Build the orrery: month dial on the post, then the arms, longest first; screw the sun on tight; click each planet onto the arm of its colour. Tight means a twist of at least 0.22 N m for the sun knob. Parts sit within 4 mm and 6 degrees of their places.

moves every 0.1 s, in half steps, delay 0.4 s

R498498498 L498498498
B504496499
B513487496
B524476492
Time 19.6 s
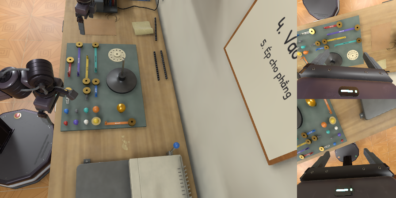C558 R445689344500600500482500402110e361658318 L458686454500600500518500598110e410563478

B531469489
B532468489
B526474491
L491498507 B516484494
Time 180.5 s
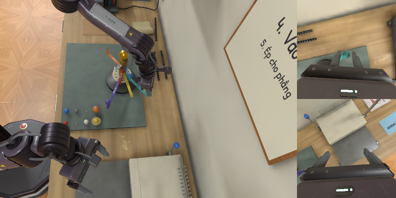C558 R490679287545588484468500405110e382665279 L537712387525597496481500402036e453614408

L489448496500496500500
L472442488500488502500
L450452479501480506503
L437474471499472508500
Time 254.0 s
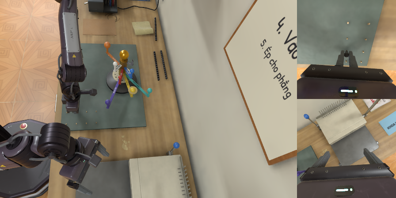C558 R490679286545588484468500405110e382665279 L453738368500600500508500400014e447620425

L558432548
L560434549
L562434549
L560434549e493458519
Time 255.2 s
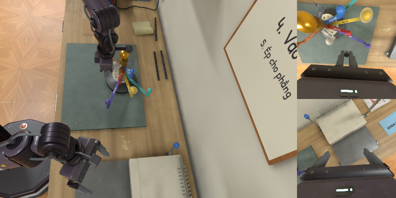C558 R490679287545588484468500405110e383666279 L487694395500600499508499400014e441595445

L560488549
L549500539
L530508526
L514510512
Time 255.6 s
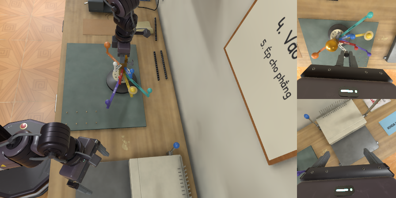C558 R490679287545588484468500405110e383666279 L503684408500600499508499400014e442591444

L503506504
hold
hold
hold
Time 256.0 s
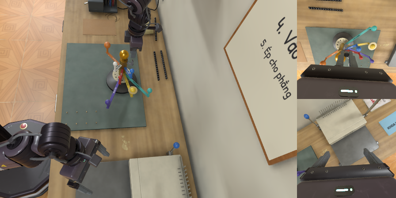C558 R490679287545588484468500405110e382666279 L513685416500600500508500400014e445591438

L498498498
hold
hold
hold
hold
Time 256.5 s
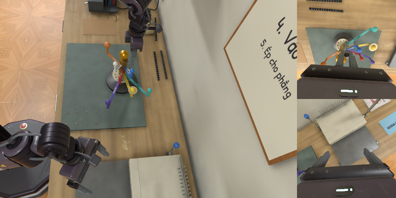C558 R490679287545588484468500405110e382666279 L514686416500600500508500400014e446592437

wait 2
L496508499
L496518499
L498518498
L498512498
L496508499
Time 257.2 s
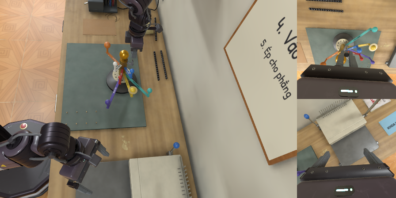C558 R490679287545588484468500405110e382666279 L514686416500600500508500400014e446592437

L496506499
L496506499
L495504497
hold
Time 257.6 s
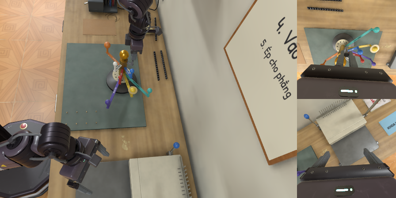C558 R490679287545588484468500405110e382666279 L514690416500600500508500400014e446594436

hold
L496498499
hold
hold
